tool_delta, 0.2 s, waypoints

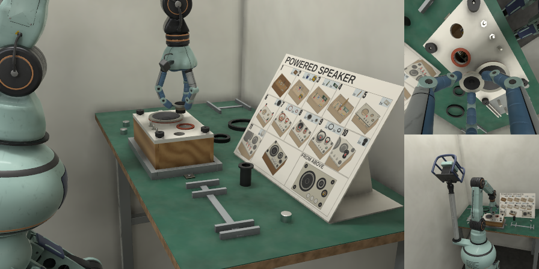R -55 332 1247, 3 100 1, -65 1 76, 43, tips 0 -29 146, 25 15 146, -26 15 146. Base. Camera 481, 0 32 95, 100 0 0

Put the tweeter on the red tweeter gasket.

R512466509502501510486t500510497i486492495m514492495 B500500500
